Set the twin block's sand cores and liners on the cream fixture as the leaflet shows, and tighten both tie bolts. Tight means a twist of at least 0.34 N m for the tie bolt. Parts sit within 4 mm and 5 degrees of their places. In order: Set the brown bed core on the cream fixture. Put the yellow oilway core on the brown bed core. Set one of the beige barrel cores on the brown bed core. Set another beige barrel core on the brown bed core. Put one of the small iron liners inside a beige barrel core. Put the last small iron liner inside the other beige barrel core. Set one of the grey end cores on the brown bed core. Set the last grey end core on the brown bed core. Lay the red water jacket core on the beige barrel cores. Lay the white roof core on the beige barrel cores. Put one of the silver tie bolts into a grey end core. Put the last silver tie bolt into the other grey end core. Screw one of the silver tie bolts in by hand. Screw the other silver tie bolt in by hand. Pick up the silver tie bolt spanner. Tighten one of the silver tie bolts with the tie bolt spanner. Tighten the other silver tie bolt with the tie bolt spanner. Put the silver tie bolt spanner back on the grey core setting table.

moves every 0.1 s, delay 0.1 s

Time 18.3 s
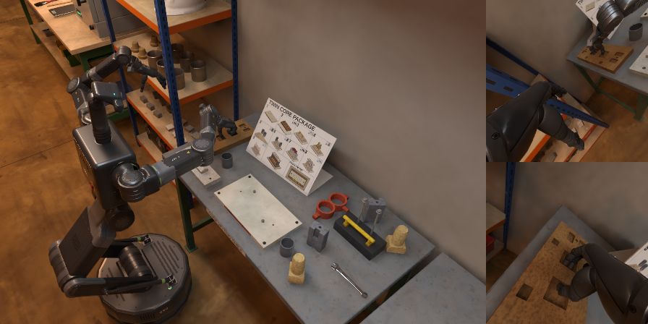C543 R476820645500600500583500556037t515521624i524572625m507572625r490540566l479539560e456766551 L382766674500600500404500471096t515512623i521394624m504394625r487393622l472396602e293759661

Ri500496500m500499500
Rt500504500i500496500m500501500
Rt500501500i500501500
Rt502523494i499489497m499489496r500500498l500500499
Rt505542481i497478492m499478491r500500497l500500497
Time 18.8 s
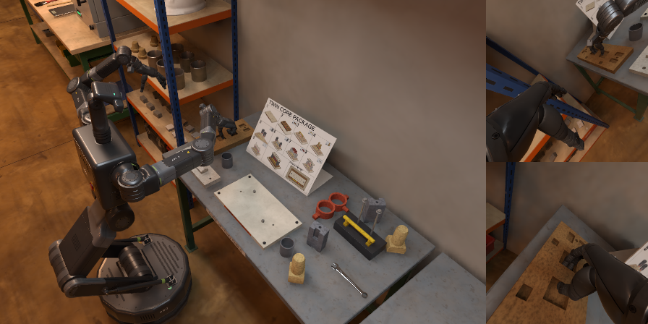C543 R476820645500600500583500556032t515523624i524570626m507571625r490540566l479539560e456766551 L382766674500600500404500471096t515512623i521394624m504394625r487393622l472396602e293759661

Rt508553469i496470488m498472487
Rr500500497
Rt507552469i498470488m496472487r500500497l501501497
hold
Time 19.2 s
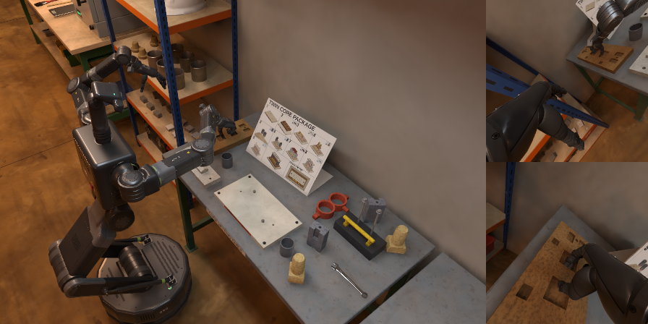C543 R476820645500600500583500556027t515526624i520568625m510568624r490540563l479539557e456766551 L382766674500600500404500471096t515512623i521394624m504394625r487393622l472396602e293759661

Rr500500497
R500499498500501500500t508552468r500500497l500500498
hold
Rm496472486r500501497l500500498
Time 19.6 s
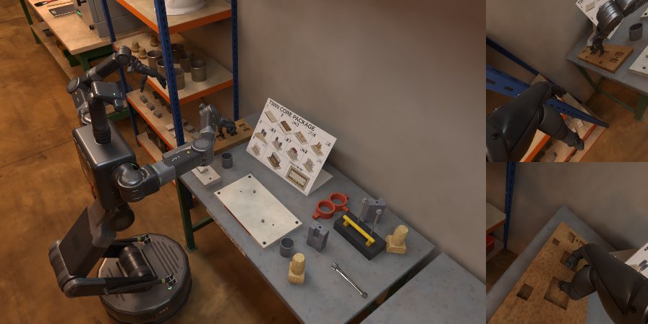C543 R475820645500600500583500556027t514526624i519568625m509568625r490540560l479540554e456766551 L382766674500600500404500471096t515512623i521394624m504394625r487393622l472396602e293759661

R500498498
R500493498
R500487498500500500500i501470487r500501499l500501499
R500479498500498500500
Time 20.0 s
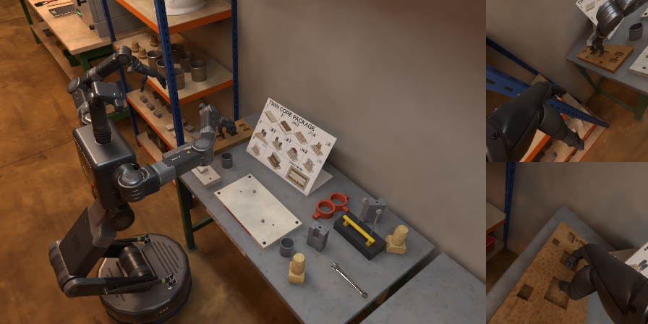C543 R475820645500600499583501556027t514526624i519568625m508568625r490541557l479540552e456766551 L382766675500600500404500471096t515512623i521394624m504394625r487393622l472396602e293759661

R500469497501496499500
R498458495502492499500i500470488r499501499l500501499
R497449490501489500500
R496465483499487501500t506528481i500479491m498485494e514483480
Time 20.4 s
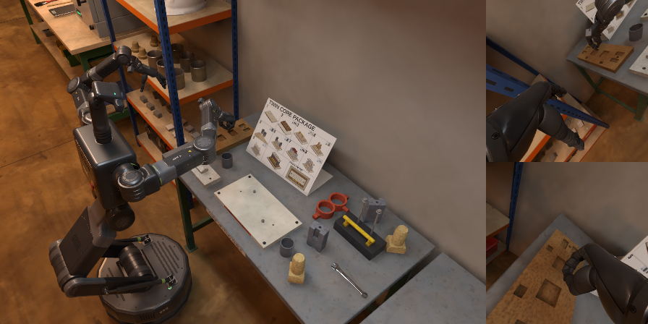C543 R475807643500600501578499562000t516550615i518556622m506553618r490542556l478541551e458761548 L381766674501600500404501471096t515512623i521394624m504394625r487393622l472396602e293759661

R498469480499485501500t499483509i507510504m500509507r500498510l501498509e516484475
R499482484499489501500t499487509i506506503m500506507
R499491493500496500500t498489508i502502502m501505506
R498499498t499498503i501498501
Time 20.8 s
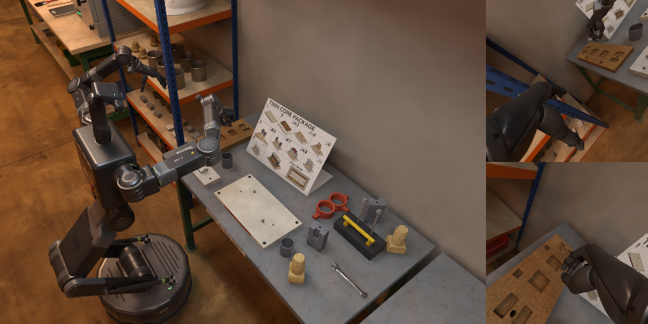C543 R475796637500600500567500574005t515540623i524562625m506558625r490540565l479539559e464755540 L382766674500600500404500471096t515512623i521394624m504394625r487393622l472396602e293759661

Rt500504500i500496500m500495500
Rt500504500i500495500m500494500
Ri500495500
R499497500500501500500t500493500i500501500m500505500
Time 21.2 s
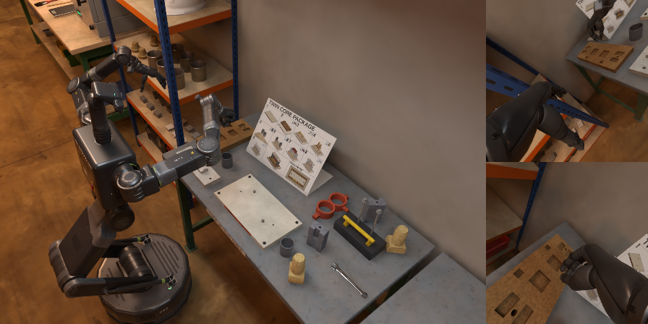C543 R474796637500600500567500574000t515542624i524557625m506553626r490540566l479539560e464755539 L382766674500600500404500471096t515512623i521394624m504394625r487393622l472396602e293759661

R497493505500504500500t500487500i500508500m500512499
R496491510500507500500t500483500i500514500m500517500
R501500511500508500500t500481500i500517500m500518500
R506512510500508500500t500485500i500515500m500515500
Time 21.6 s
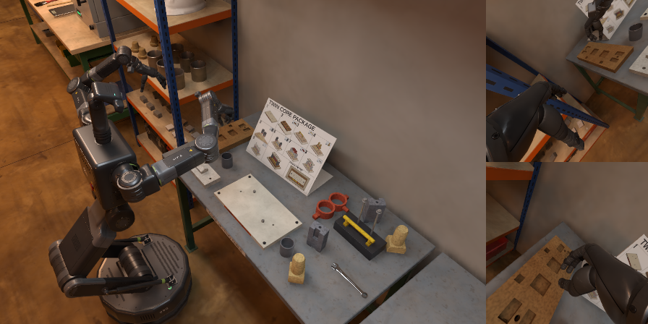C543 R473795641500600500572500570022t515529625i524565625m507566625r490540566l479539560e462754543 L382766674500600500404500471096t515512623i521394624m504394625r487393622l472396602e293759661

R508525508501508500500
R505532506501508500500t500495500
R502534503500507500500
R499529500500505500500
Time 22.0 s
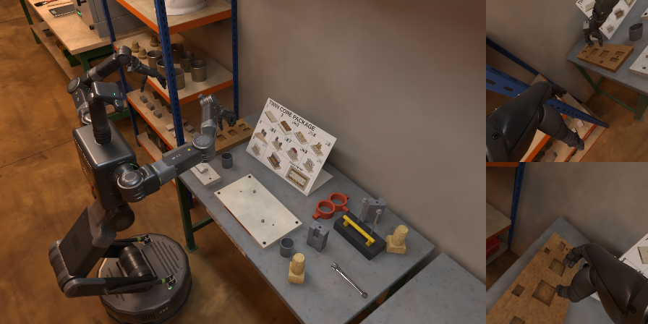C543 R476806644499600500579501561046t515516625i524578625m507578625r490540566l479539560e458759548 L382766674500600500404500471096t515512623i521394624m504394625r487393622l472396602e293759661

R499516499
hold
hold
R499505498
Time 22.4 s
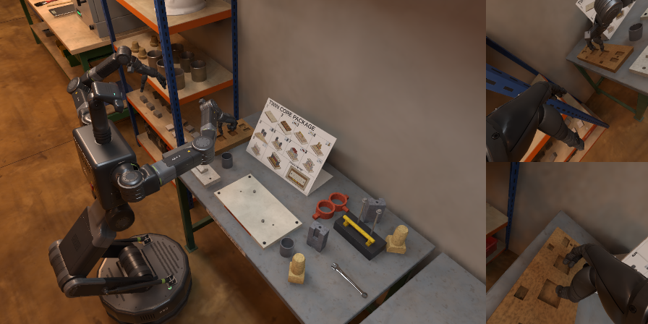C543 R476812644499600500581501558047t515516625i524578625m507578625r490540566l479539560e457763550 L382766674500600500404500471096t515512623i521394624m504394625r487393622l472396602e293759661

R499511498500501499500e499503500
R499515498e498504502
R500512499
R500507499
